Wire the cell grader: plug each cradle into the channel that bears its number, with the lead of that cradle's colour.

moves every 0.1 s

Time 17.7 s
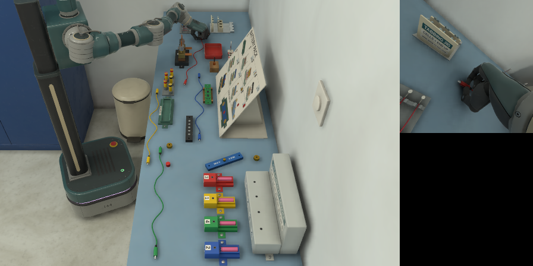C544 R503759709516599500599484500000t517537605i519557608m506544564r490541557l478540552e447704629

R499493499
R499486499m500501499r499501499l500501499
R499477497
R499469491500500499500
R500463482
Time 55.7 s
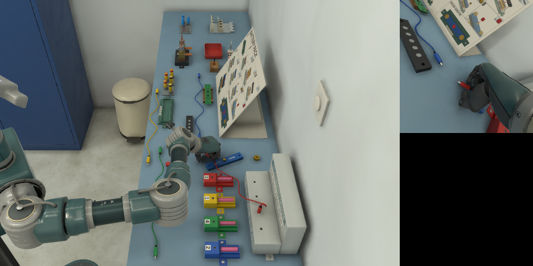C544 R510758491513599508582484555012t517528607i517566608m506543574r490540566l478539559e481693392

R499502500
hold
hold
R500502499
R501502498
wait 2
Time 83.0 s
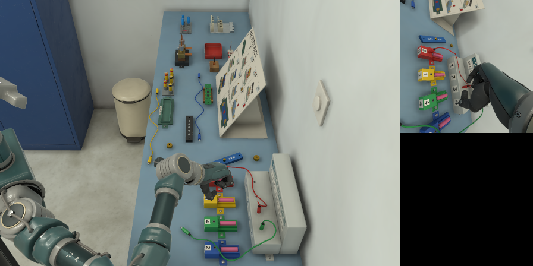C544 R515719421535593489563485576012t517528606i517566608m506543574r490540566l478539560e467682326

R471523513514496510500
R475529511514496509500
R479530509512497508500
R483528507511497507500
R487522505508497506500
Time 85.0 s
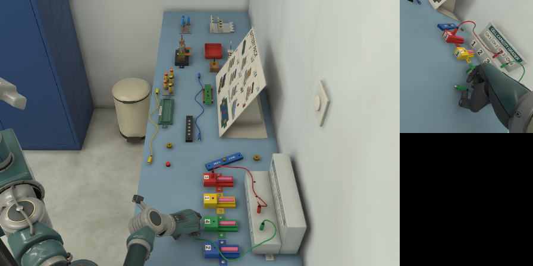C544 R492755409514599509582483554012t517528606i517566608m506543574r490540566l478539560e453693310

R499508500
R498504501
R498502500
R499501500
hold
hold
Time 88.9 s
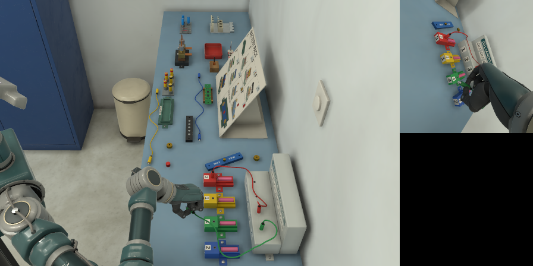C544 R497728408526593476579494562000t518537605i519556608m506544563r490543556l478542551e463688320

R512467503482497493500e517481525
R519476505482498494500
R526489506482498494500
R530502507482497493500
R527517506482497493500
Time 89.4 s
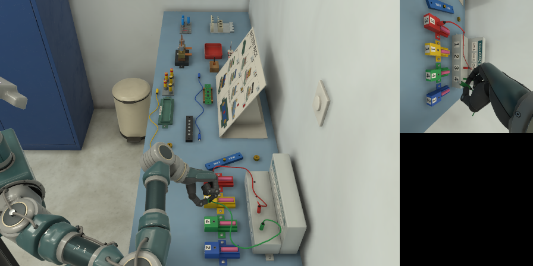C544 R511721410538576448575507565000t518537605i519556608m506544563r490543556l478542551e472681335

R520528505483498493500
R514534504485498494500
R511536502488498495500
R508532500493498497500
R504527499
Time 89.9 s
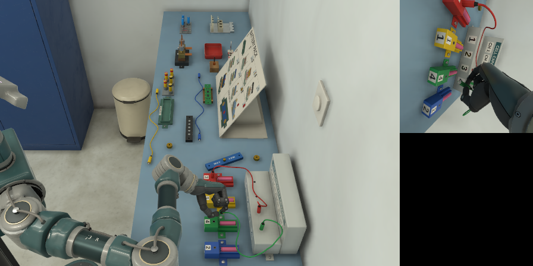C544 R518737411545560434574515565000t518537605i519556608m506544563r490543556l478542551e477685346

R502520499
R501514499
R500507500
hold
Rt503526481i507472474m500501500
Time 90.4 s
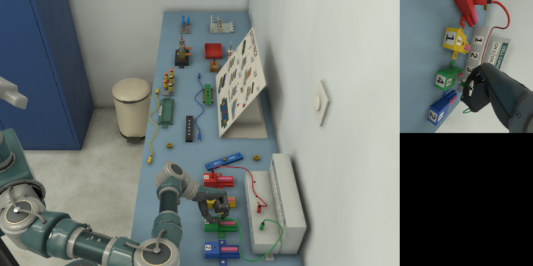C544 R519744410546560435574515565000t518537605i519556608m506544563r490543556l478542551e477688346

hold
hold
hold
hold
hold
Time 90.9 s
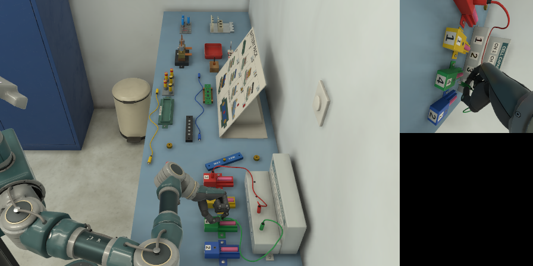C544 R519744410546560435574515566000t517537605i519556608m506545563r490543556l478542551e477688346

hold
hold
R498499500500501499500
R498500500499502494500
R499503501498502490500
R499504501497502488500
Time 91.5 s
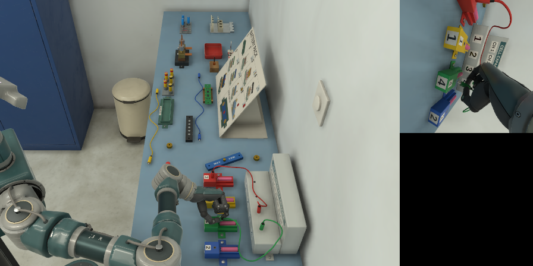C544 R519744410550554432577509563000t517537605i519556608m506545563r490543556l478542551e478689348

R498503500498503488500e504500512
R497503500499502492500e503496510
R497503501
R497503501e501496503
R497505501e501497504
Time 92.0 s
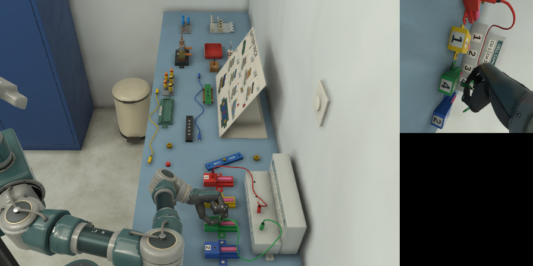C544 R519745410553549431579502562000t516538605i519557608m506545563r490543556l478542551e479688353

R496504502t506525482e501501503
R494504502499500501500e501503503
R492503502498500501500e501502504
R492501503498500501500e501502504
R489501504497499502500
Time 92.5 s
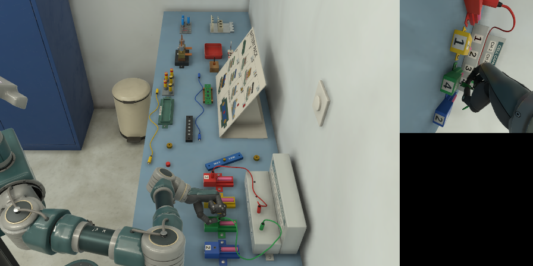C544 R517746411552548429579503561000t516538605i519557608m506545563r490543556l478542551e480688354

R488501505
R491502504
R494503502499500501500
hold
hold
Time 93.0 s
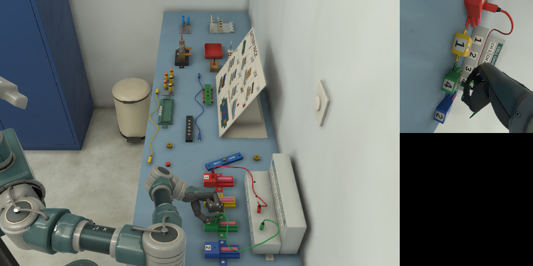C544 R515745412552547429579504561000t517538605i518557608m506545563r490543556l478542551e480688356

hold
hold
hold
R494504502501499500500
R493506503503499500500
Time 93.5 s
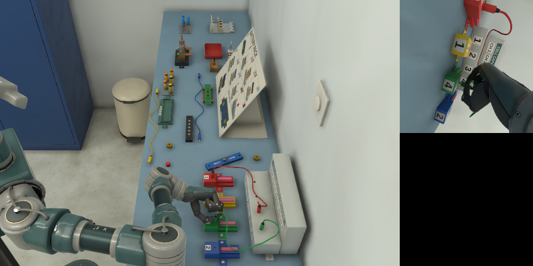C544 R515745412553547430579502561000t517538605i518558608m506545563r490543556l478542551e480688356

R493507503504499500500
R494508502503499500500
R495508500503500499500
R497509499
R497510499
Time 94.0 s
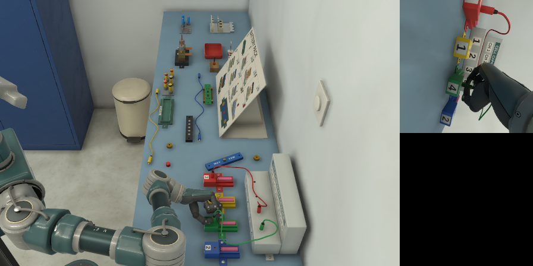C544 R514748413554550432579497561000t516538605i518558608m506545563r490543556l478542551e480690355

R497510499500499501500t506524483i508470473
R497510499t506525480i508470476
R496510499
hold
hold
hold
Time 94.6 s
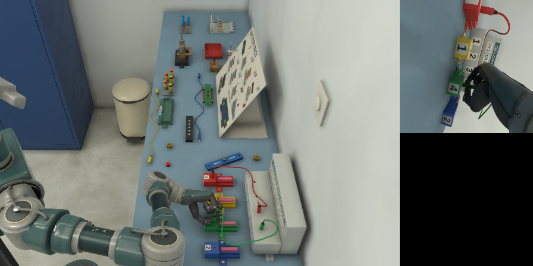C544 R514748413555550433579496561000t514539604i518559608m506545563r490543556l478542551e480690355

R499504499t504514492i504482490
R502499499t500499500i500499500
R502498499i500501500
Rt500499500i500502500
Rt500499500i500503500
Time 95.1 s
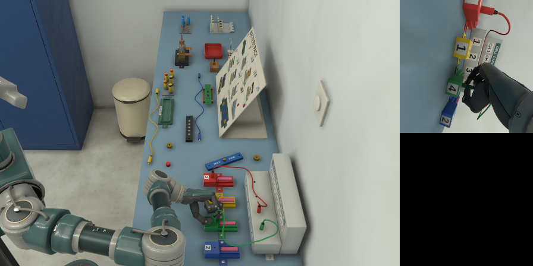C544 R514748413554551433579497562001t515536604i518560609m506545563r490543556l478542551e480690355

Rt500498500i500503500
Rt501492501i499507499m500499504r500499504l500499503
R499499501t502490501i499505499m500498507
R496497504t502493502m500498507r500498507l501498506
R493493507t502498501m500499507r500500504l500499503
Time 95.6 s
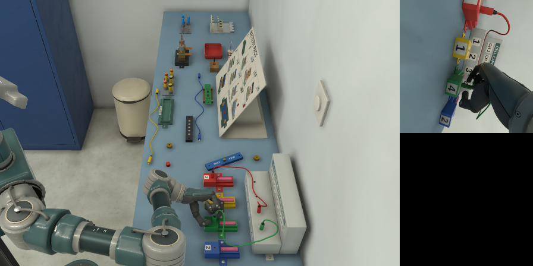C544 R514747413554551433579498562013t516527606i517566608m506543570r490541561l478540555e480690355

R491486509m500500505r500501503e502485509
R489477511r500500502l500500502e501477513
R486467516503500501500t500501500e499471514
R482460519506501501500e498466511
R478459522510501501500r500499501l501500502e496465513
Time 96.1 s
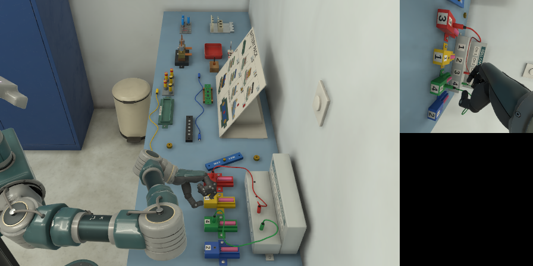C544 R507731422553555436579494561012t517528606i517567608m506543574r490541564l478540558e480677362

R476465527513501502500r500499501e495467514
R480473533514501503500r500499501e496477519
R484481538514502503500r500500501
R490491544514502503500
R493498549515501502500
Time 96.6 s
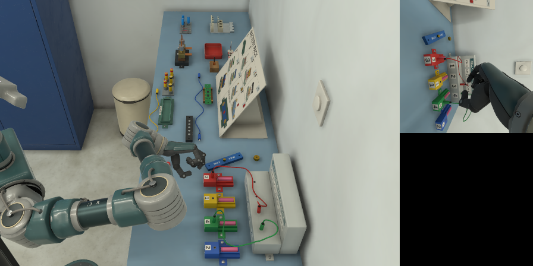C544 R498721443549573452581483556012t517528606i517567608m506543574r490540566l479540559e479667374

R494501551515501502500
R495501551515501502500
R495501551514501502500l500499500
R495501551514501502500
R495501551515501502500
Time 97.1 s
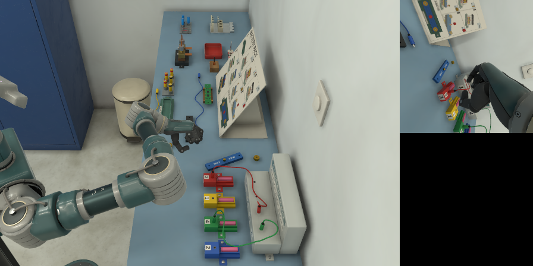C544 R496723472544586473584472548012t517528606i517567608m506543574r490541566l479539559e478671393

R494502551515500502500
R494501551515500502500
R495501551515501502500
R495501551515501501500
R495501550515501501500
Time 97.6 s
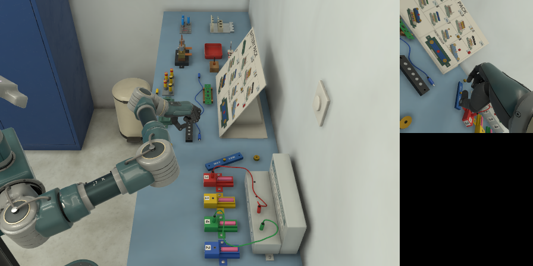C544 R493724501540592496586464537012t517528606i517567608m506543574r490541566l479539559e473677411

R495501545513501502500
R496501539512500501500
R497501529509500501500
R497500520506500500500
R498499510504500500500
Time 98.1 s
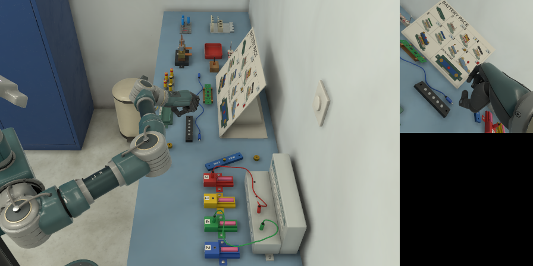C544 R492725518537592511587461530012t517528606i517567608m506543574r490541566l479539559e467681422

hold
hold
hold
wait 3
R499501499
hold
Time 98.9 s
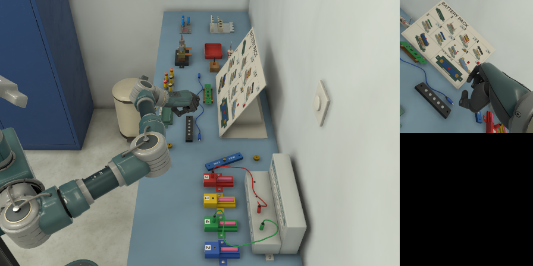C544 R492725518537592512587461530012t517528606i517567608m506543574r490541566l479539559e468682422

hold
hold
B501502500
B504507499
B509516497
R498500502 B513524496
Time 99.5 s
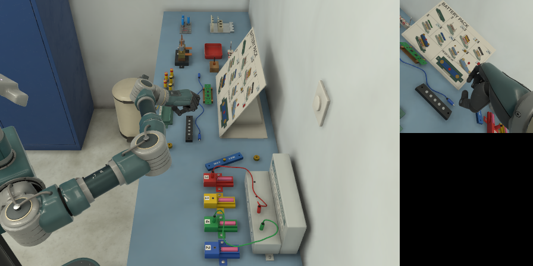C544 R492725520537592512587461529012t517528606i517567608m506543574r490541566l479539559e467682426

B518532495
B521539494
B525545493
B528550492
B530554492
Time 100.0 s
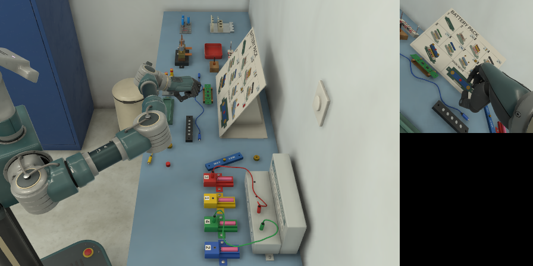C544 R493725543538592511588461527012t517528606i517567608m506543574r490541566l479539559e466682448

B531557491
B533559490
B534560490
B533560491
B532558491
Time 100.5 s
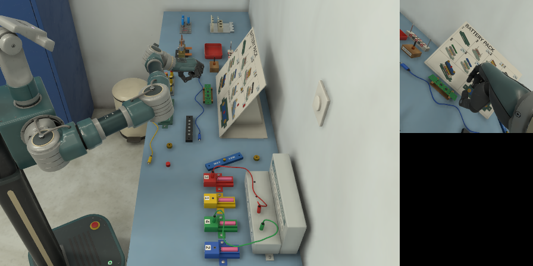C544 R496725575538592510589461524012t517528606i517567608m506543574r490541566l479539559e466682481

B531556491
B530552491
B527548492
B524542493
B520536494
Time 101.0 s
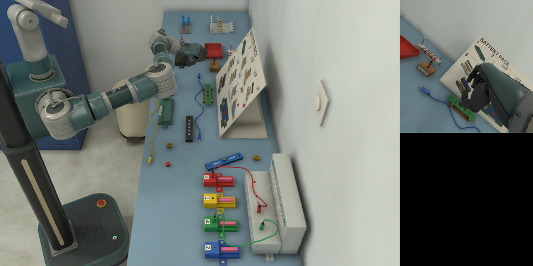C544 R500725603538592508589461521012t517528606i517567608m506543574r490541566l479539559e467682510

B516529496
B511522497
B507514498
B503506499
hold
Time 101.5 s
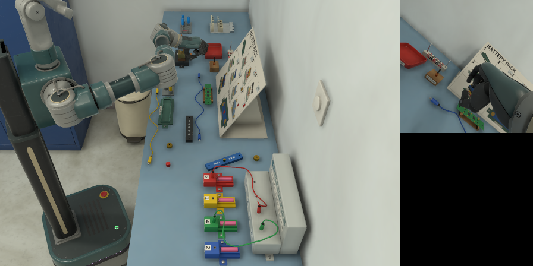C544 R501725614539592508590461520012t517528606i517567608m506543574r490541566l479539559e467681521

hold
R497507501500501501500 B500500500
R494516504500502501500
R492525506500503501500
R492530506500504502500
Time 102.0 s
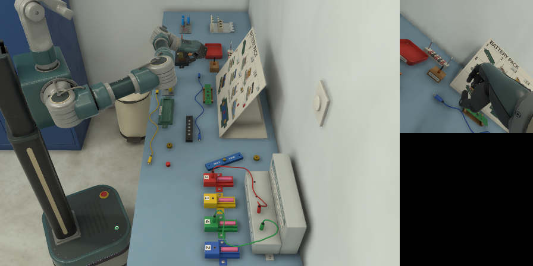C544 R499731614537592507591462518012t517528606i517567608m506543574r490541566l479539559e466685523

R495532505500504503500e495528512
R499530503500504502500e495532509
R502524501500503502500
R502515500500502501500
R500507499
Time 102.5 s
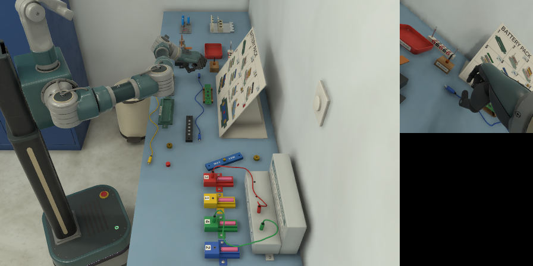C544 R499745616534594505593466512012t517528606i517567608m506543574r490541566l479539559e464696527

R499502500
hold
hold
R500504502500500503500
R501509505499501507500
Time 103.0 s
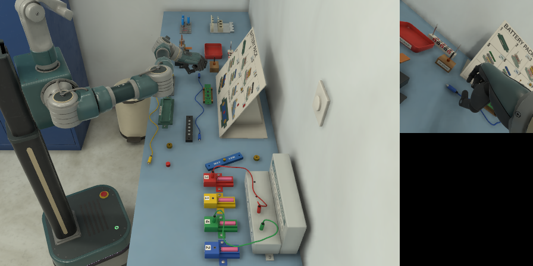C544 R499748616531595504594469512012t517528606i517567608m506543574r490541566l479539559e463697528

R503515507498501511500
R503518508498501512500
R502519506499500509500
R500516503500500505500
R500512500
